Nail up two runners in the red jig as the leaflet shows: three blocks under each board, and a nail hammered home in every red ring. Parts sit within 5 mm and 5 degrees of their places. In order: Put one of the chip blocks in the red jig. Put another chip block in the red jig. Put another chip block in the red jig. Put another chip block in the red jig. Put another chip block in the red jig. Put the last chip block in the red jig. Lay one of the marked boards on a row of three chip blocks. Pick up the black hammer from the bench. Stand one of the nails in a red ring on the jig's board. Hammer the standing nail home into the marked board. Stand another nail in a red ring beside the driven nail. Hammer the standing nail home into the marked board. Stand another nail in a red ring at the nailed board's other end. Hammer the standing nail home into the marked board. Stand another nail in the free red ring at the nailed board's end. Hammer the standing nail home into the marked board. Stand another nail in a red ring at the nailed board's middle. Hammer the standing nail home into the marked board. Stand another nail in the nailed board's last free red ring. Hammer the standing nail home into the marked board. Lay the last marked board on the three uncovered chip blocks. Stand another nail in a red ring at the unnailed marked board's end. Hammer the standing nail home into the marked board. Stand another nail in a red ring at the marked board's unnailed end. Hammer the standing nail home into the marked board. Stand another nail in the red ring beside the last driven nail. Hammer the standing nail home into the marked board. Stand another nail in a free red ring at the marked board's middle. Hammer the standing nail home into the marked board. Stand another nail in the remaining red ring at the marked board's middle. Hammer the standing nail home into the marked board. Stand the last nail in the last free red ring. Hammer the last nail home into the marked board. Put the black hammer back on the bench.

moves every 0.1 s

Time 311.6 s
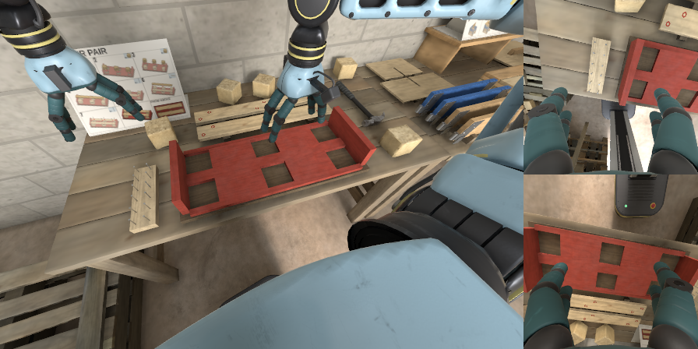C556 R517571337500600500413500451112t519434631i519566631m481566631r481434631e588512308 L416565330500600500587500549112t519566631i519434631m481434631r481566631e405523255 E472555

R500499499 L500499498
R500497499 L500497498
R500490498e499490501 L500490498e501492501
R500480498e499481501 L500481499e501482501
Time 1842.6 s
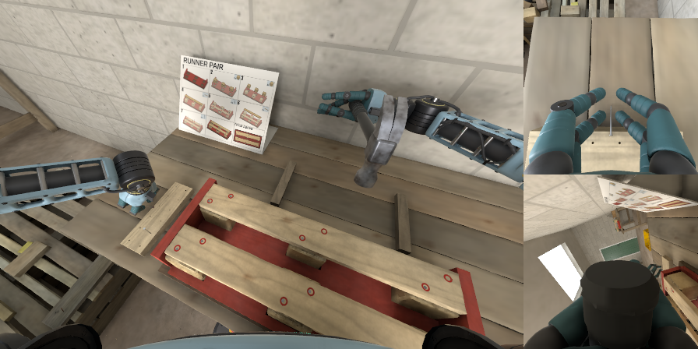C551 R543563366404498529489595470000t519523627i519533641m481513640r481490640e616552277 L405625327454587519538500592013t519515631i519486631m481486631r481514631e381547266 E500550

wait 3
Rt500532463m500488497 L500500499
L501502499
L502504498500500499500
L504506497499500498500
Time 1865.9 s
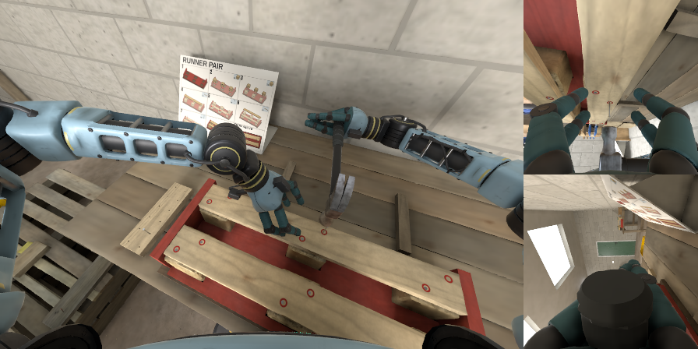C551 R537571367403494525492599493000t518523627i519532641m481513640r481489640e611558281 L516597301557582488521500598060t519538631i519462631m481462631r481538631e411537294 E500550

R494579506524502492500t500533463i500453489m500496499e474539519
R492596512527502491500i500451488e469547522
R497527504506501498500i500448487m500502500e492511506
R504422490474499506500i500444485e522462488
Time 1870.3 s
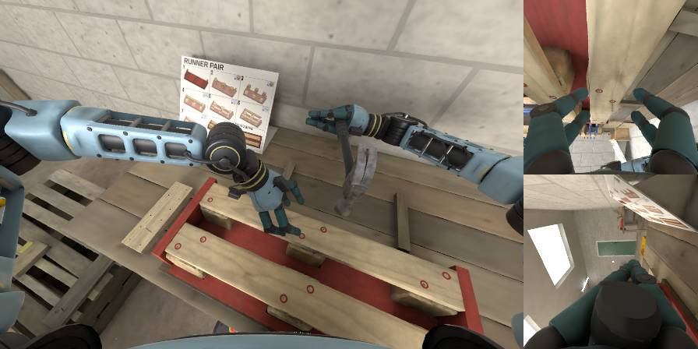C551 R537581370403495524496600504000t518523627i519532641m481514640r481490640e607562286 L516597302557582488521499598060t519538631i519462631m481462631r481538631e412537296 E500550

R497546505510502496500e487520507
R503481492484501499500e515482492
R506453483473500499500e526466484
R506459485478499499500t501532464e518473489
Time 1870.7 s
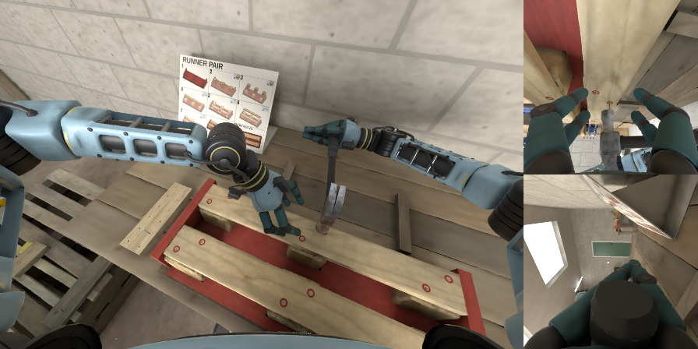C551 R537586368403499525499600499000t518523627i519532641m481516641r481489640e608562283 L516597301557582488521500598060t519538631i519462631m481462631r481538631e411536294 E500550

Rm500497500e506487496
Rt501533463m500493499
R498499501m500492499
Rt500533463
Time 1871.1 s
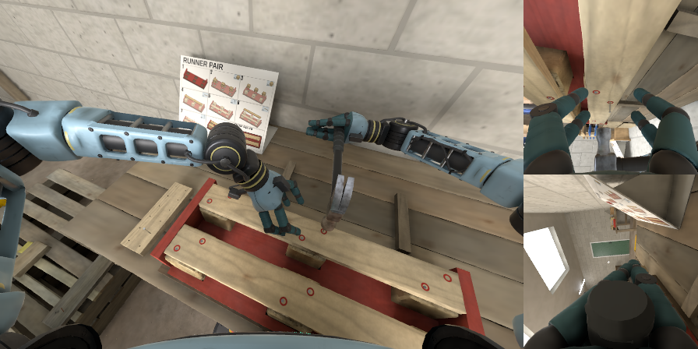C551 R538582367403501524500600492000t519523627i519532641m481519641r481490640e610559282 L516597301556582488521500598060t519538631i519462631m481462631r481538631e411537294 E500550

R498480497493500503500m500490498
R500438497485500510500m500488498e506480496
R498438500490500512500m500487498e503484500
R493517508513501503500m500483496e484518516
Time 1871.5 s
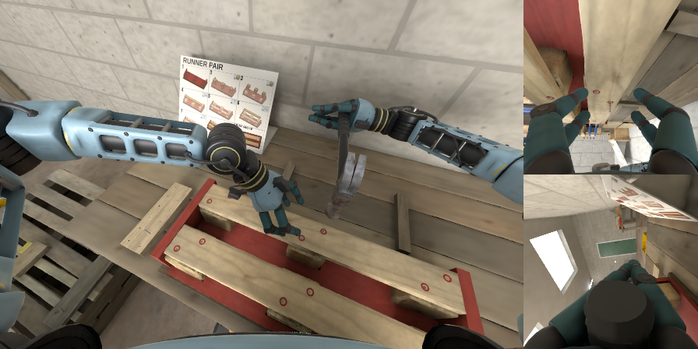C551 R538568367403495525491599486000t519523627i519532641m481516640r481490640e612555281 L516597301556582488521500598060t519538631i519462631m481462631r481538631e411537294 E500550

R489596513533502493500m500485496e462553528
R491601512530503492500m500490497e463553524
R496536503509502497500e487519509
R503435491477499505500i500442482m500501501e523467487
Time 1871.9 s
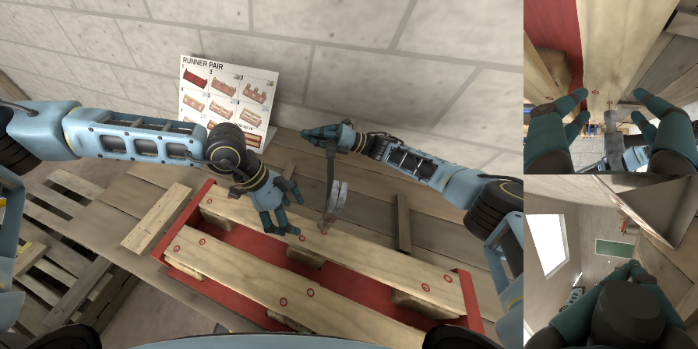C551 R535592371403492524495599514000t519523627i519532641m481503637r481488640e602569286 L516597301556582488521500598060t519538631i519462631m481462631r481538631e411536294 E500550

R508388483464497509500m500506502e534445480
R503461492489499502500m500507502e511482494
R495565505519502494500m500498500e474534518
R491602511529503490500m500498500e463551524
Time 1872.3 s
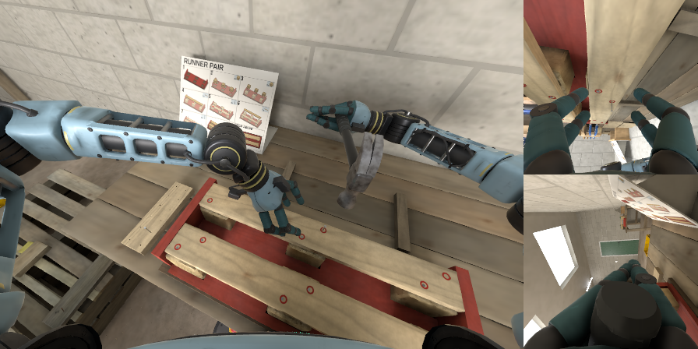C551 R537578371403492524492600501000t519523627i519532641m481511640r481489640e607562286 L516597302557582488521499598060t519538631i519462631m481462631r481538631e411537296 E500550

R494556507516502495500e479528513
R502453494485499503500e517476492
R507385483464498509500e537444478
R504438488483499504500m500498500e519472490
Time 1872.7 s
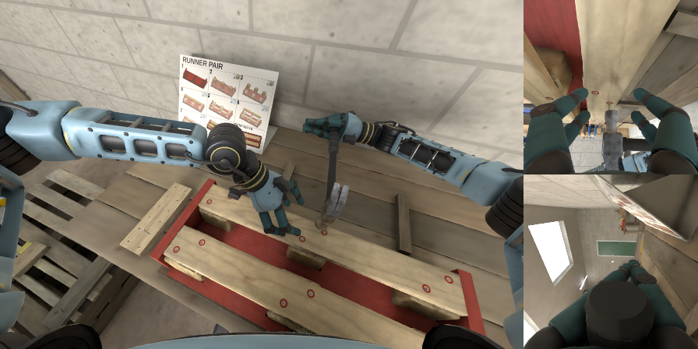C551 R536583370403493524493600504000t519523627i519532641m481514640r481489640e608560283 L516597301557582488521500598060t519538631i519462631m481462631r481538631e411536293 E500550

R496548502515502496500t499533463m500492499e479526514
R492603511529502491500m500494499e462551524
R494572509520502494500e473537517
R500472498491500502500m500497499e511487494
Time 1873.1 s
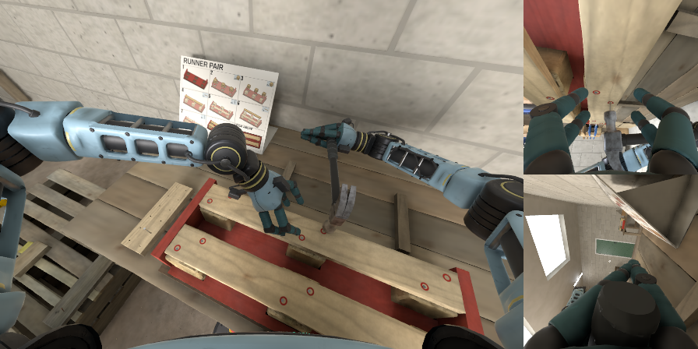C551 R536593371403492523495599515000t518523627i519532641m481510640r481489640e601569287 L516598302556582488521500598060t519538631i519462631m481462631r481538631e411537294 E500550

R506387485465498508500t500533463m500500499e536445479
R505418486477499506500m500501500e526461485
R498524499509501497500m500498500e489513508
R492598510528503491500e464549524
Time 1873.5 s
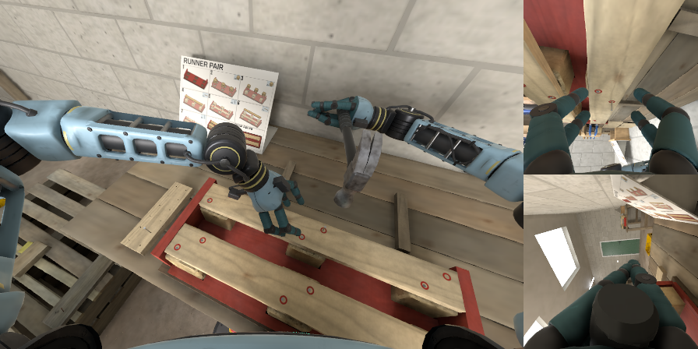C551 R537573370403492524491600497000t518523627i519532641m481513640r481489640e609559285 L516597302557582488521499598060t519538631i519462631m481462631r481538631e411536296 E500550

R493586512525502493500m500497500e466544520
R498502501500501500500e499502502
R505407488470499507500e531454484
R506399484469499508500m500499500e533451481
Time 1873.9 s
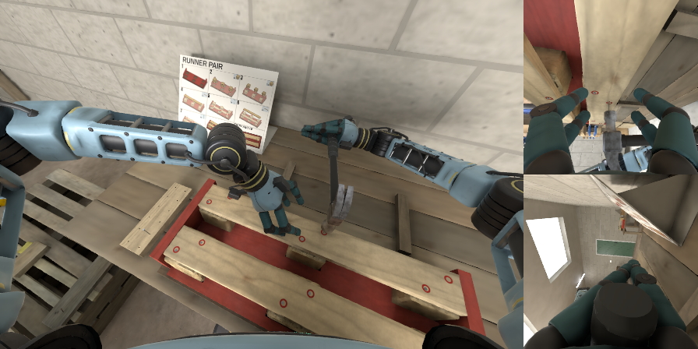C551 R536583370403493524493600504000t518523627i519532641m481514640r481489640e605563285 L516597301556582488521500598060t519538631i519462631m481462631r481538631e411536293 E500550

R500491495498501500500t501533463m500501500e502497500
R493584508525503492500m500494499e468543521
R492596512528502491500m500495499e463549523
R496547505511502495500m500499500e483523510
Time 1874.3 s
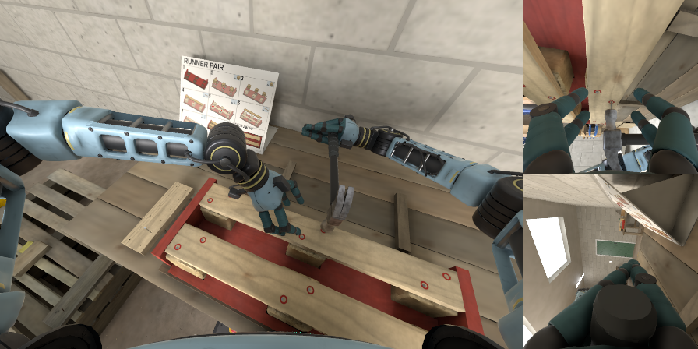C551 R536591372403492524495599514000t519523627i519532641m481513640r481490640e602568288 L516597302556582488521500598060t519538631i519462631m481462631r481538631e411537295 E500550

R503485495485500497500m500497499e512484495
R508455489472500498500e525465487
R506460490476500499500e519470491
R503479495e508485496
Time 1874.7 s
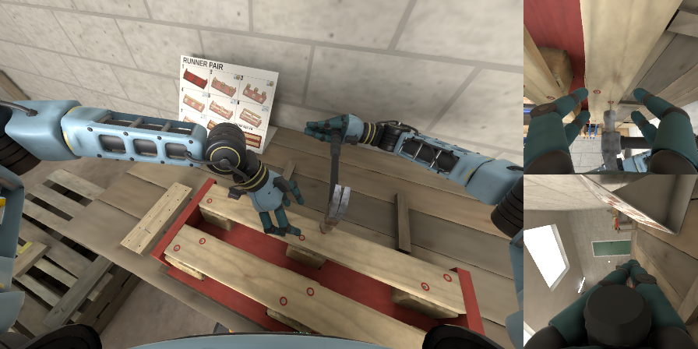C551 R538584370403500524498600494000t519522627i519532641m481516640r481489640e607561285 L516597301556582488521500598060t519538631i519462631m481462631r481538631e411536295 E500550

Rm500496500e500495501
Rt500533463
hold
R499483496494500502500m500492499
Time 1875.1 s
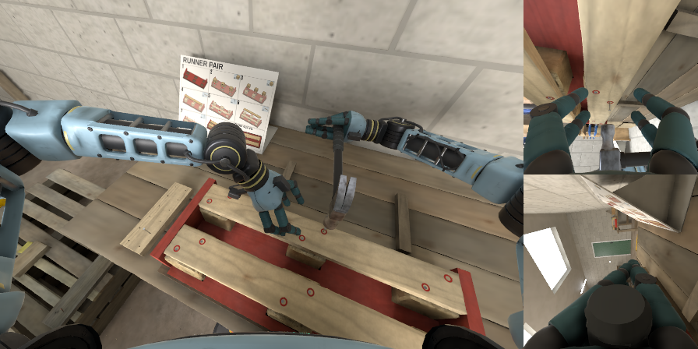C551 R538583370403500524498600492000t519522627i519532641m481521641r481490640e608560284 L516597301557582488521500598060t519538631i519462631m481462631r481538631e411536294 E500550

R499441492487500508500m500490499
R498431491489500511500m500488498e512479490
R494502500509500503500m500484498e492510508
R490588509531502493500e466548525
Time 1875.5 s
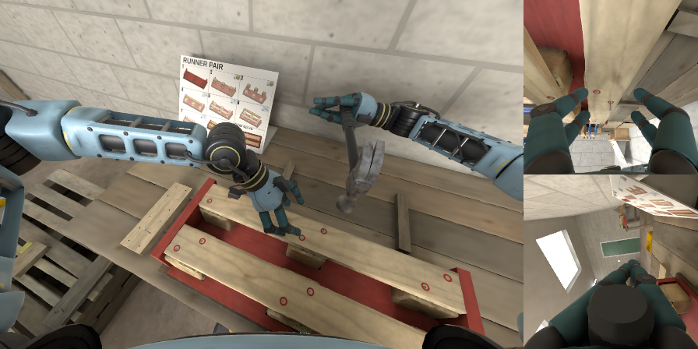C551 R538568369403492524490599490000t519523627i519532641m481514640r481490640e611556283 L516597301557582488521500598060t519538631i519462631m481462631r481538631e411536295 E500550

R491605511532503491500m500486497e461554526
R495553505514502496500m500491498e480527512
R502452493483500504500e518475492
R507384483462498509500m500504501e538444477
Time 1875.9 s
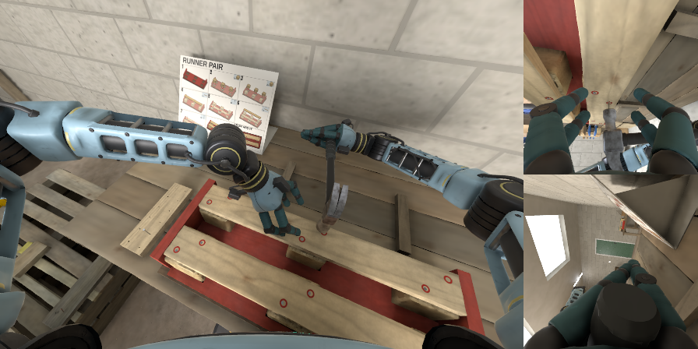C551 R536589371403492524494599510000t519523627i519532641m481504638r481489640e604566286 L516598301556582488521500598060t519538631i519462631m481462631r481538631e411536293 E500550

R504436489482499504500m500507501e520471489
R496544502514501495500t500534462m500497499e481525514
R491603511529502490500m500496499e462552524
R493576510m500499500e471538516
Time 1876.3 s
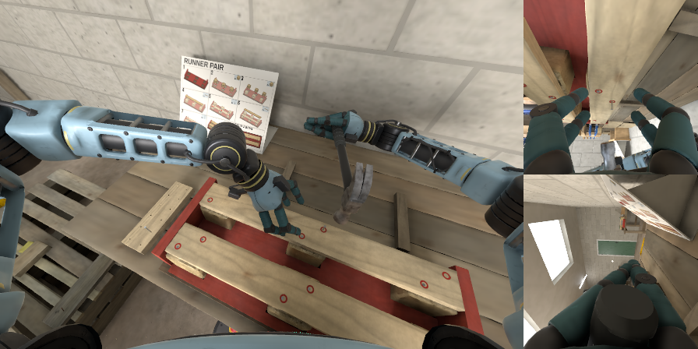C551 R537581371403492524493600505000t519523627i519532641m481511640r481488640e604566288 L516597302557582488521499598060t519538631i519462631m481462631r481538631e411537296 E500550

R500481498493501502500e508490497
R506392485466499508500e536446480
R505410485474499507500e529457483
R498513498505502498500m500497500e493509506
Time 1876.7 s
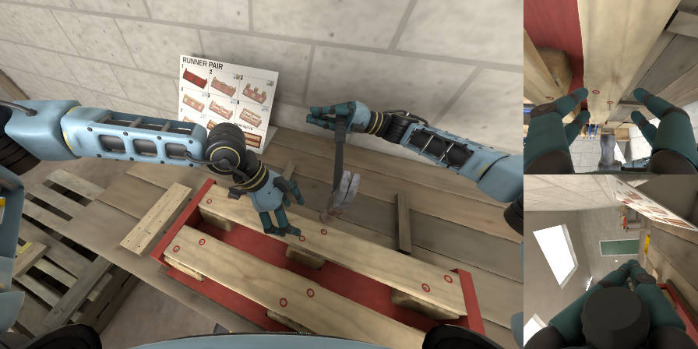C551 R537573369403492524491599496000t519522628i519531641m481520641r481489640e610557282 L516597301556582488521500598060t519538631i519462631m481462631r481538631e411536294 E500550

R492595510527503491500i500454489m500494499e465548522
R493591512526503492500t499533462i500451488m500497499e465546522
R498515502504501499500i500448486m500501500e495508504
R504419489475498506500i500445485m500498500e528459484
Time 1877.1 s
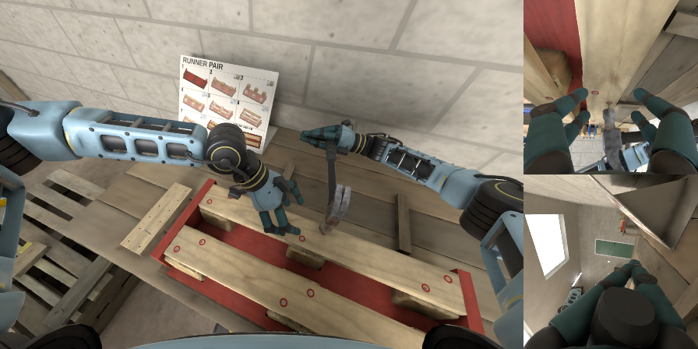C551 R536593371403492524495599514000t518524626i519534641m481512640r481489640e601569286 L516598301556582488521500598060t519538631i519462631m481462631r481538631e411536293 E500550

R507389482466498509500t500532463i500443483e535447480
R501470493492500502500i500442483e508487496
R494572507521502493500i500442482m500491499e471537520
R491601513529502491500m500493498e461551525
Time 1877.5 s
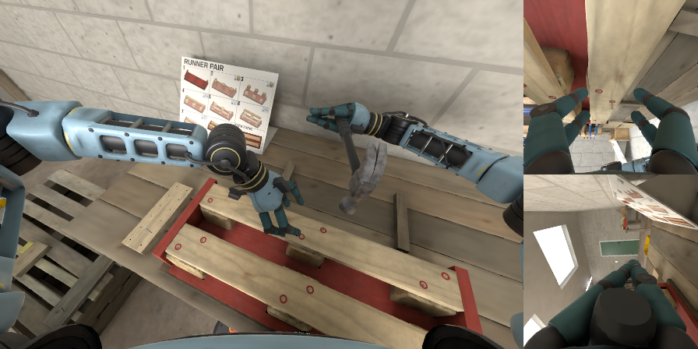C551 R537579371403492524492600502000t518523627i519532641m481512640r481489640e607562287 L516597302557582488521499598060t519538631i519462631m481462631r481538631e412537296 E500550

R494560508516502494500m500499500e477530514
R502495497490501497500m500499500e508491496
R507458490472500498500e523467490
R508457490474500499500e520468491
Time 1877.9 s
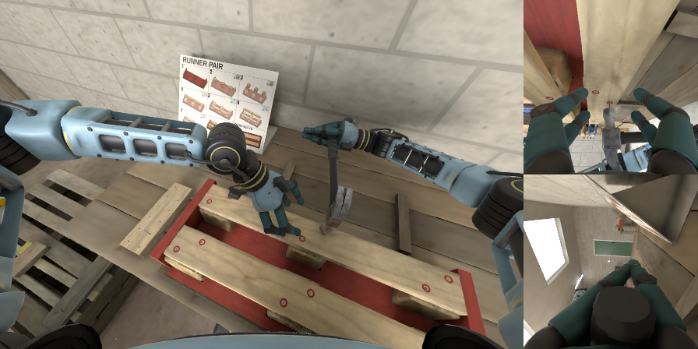C551 R537588371403497524497600502000t518523627i519532641m481512640r481489640e605564286 L516597301557582488521500598060t519538631i519462631m481462631r481538631e411536294 E500550

R504476495484501499500e509482497
Re502493500
Rt501533463m500492498
R499498499
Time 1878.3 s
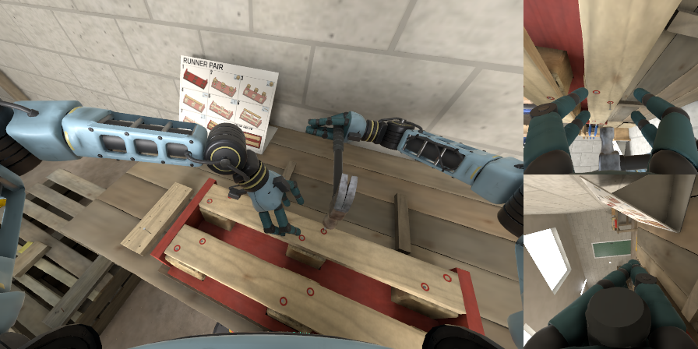C551 R539583370403500525498600492000t518523627i519532641m481517641r481490640e608560284 L516597301556582488521500598060t519538631i519462631m481462631r481538631e411536294 E500550

Rm500490498
R499494498m500494499
R498482500495499502500m500494499
R499458502490498505500m500492499
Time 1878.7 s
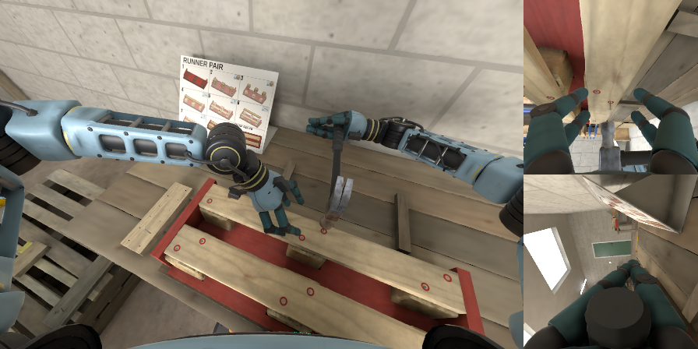C551 R539581370403499525497600493000t519522627i519532641m481515640r481490640e608560284 L516597301556582488521500598060t519538631i519462631m481462631r481538631e411536294 E500550

R506401508470497511500e499460504 Le499501500
R513368510455496513500e496445506
R505444502478498505500m500488498e498475504
R489568490517502493500m500486497e497529503
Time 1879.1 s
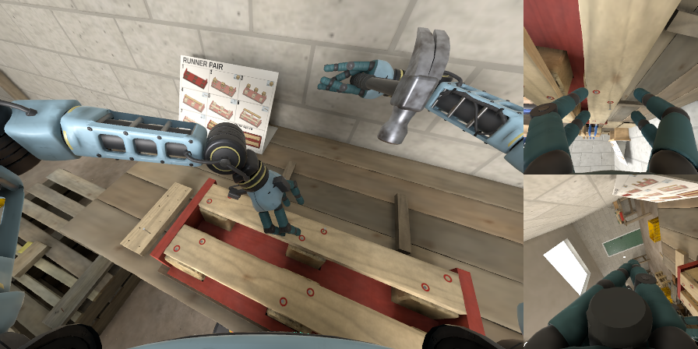C551 R541548373403495522488592464000t519523627i519532641m481512640r481490640e608547285 L516597301557582488521500598060t519538631i519462631m481462631r481538631e412536294 E500550

R477670484550505485500m500488497e487578505
R476682483557506484500m500499500e475587504
R490571490521504493500m500504501e492533502
R507433502476499505500m500504501e513466495
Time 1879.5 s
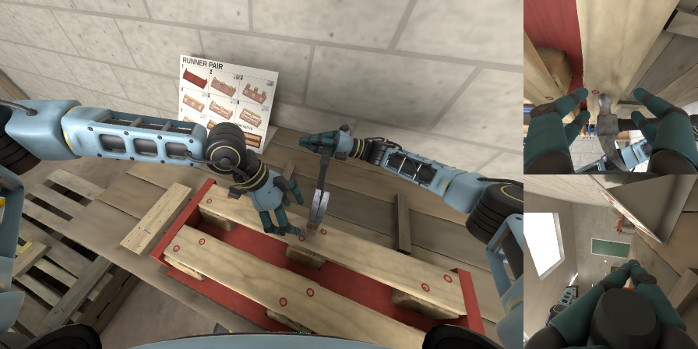C551 R535599369403496525499599514000t519523627i519532641m481507639r481487640e602570285 L516597301556582488521500598060t519538631i519462631m481462631r481538631e411536293 E500550

R520332511445496513500t500533463e519420497 Le499501500
R522320511441494515500e506420501
R508427502472498506500t500534462m500492499e502466501
R490565491517502494500m500493499e498528501
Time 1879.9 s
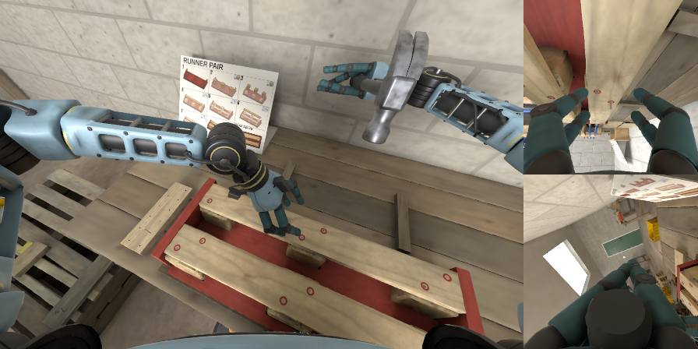C551 R541549373403496522488592462000t519522627i519531641m481516641r481489640e608547286 L516597301557582488521500598060t519538631i519462631m481462631r481538631e412536295 E500550

R478669484552505485500m500493499e488577505
R477680481559505484500e474587507
R491568490523503493500m500498500e491534502
R505432502477499505500e512467497
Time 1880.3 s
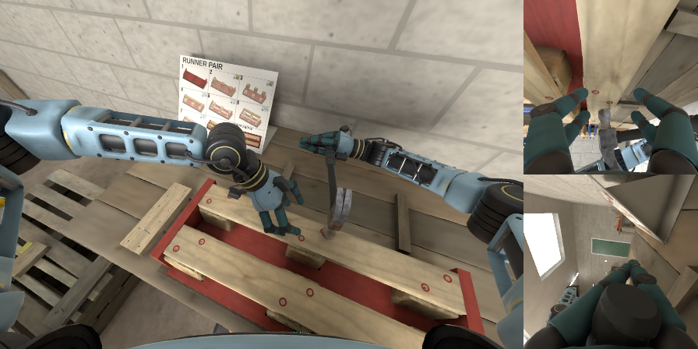C551 R535599368403496524499599512000t519523627i519532641m481511640r481485640e602570286 L516597301556582488521500598060t519538631i519462631m481462631r481538631e411536294 E500550

R519332512448497513500e520422496 Le499502500
R522321512443496515500m500498499e508420499
R508428502474498506500i500459491m500489499e502467501
R490565491518502493500i500456490m500490498e498528500
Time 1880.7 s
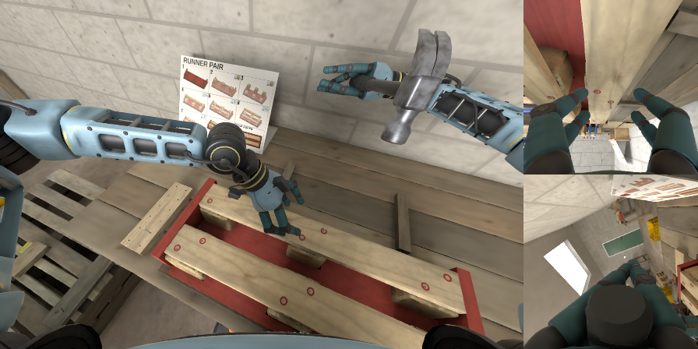C551 R541549373403496522487592462000t519523627i519532641m481514640r481489640e608547285 L516597301557582488521500598060t519538631i519462631m481462631r481538631e412536295 E500550

R477669484552505485500i500453489m500493498e488577503
R476679482558506484500i500449488m500497499e475588505
R490568490523503493500i500446486m500501500e492533500
R507432502477499505500i500444485e512466497
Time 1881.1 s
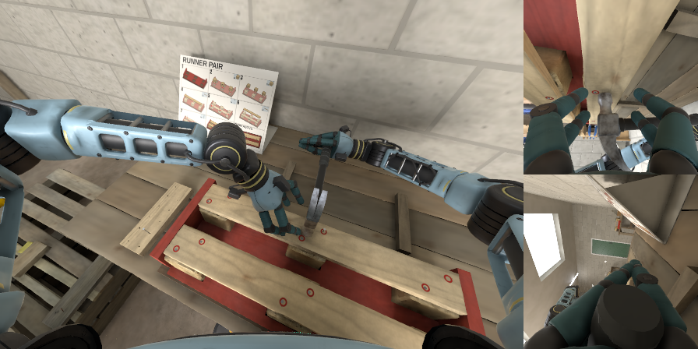C551 R534599368403496525499599514000t519524626i519534641m481510639r481488640e603570285 L516597301556582488521500598060t519538631i519462631m481462631r481538631e411536293 E500550

R521332512446496513500i500442483e519420497 Le499501500
R523320512441495515500t499532463i500442483m500501500e507420501
R508426502473497506500i500443482e502468500
R489563490518501494500m500492499e497528502
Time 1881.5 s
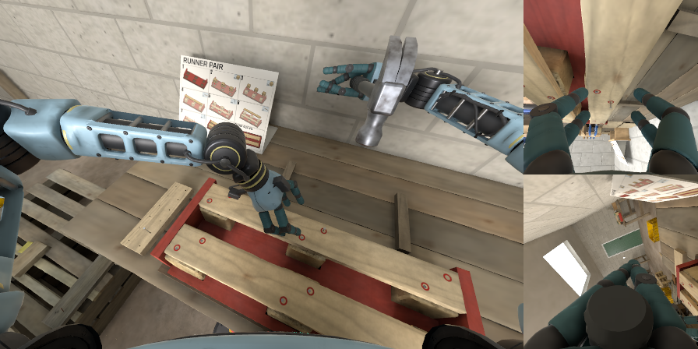C551 R541551373403496523488592464000t518523627i519532641m481518640r481490640e608547285 L516597301557582488521500598060t519538631i519462631m481462631r481538631e411536295 E500550

R477667484552505485500i500442482m500494500e488577504
R477679481558505484500m500496500e474586507
R491569490523503493500m500498500e491534502
R505431502477499505500t500533462m500497499e512466497
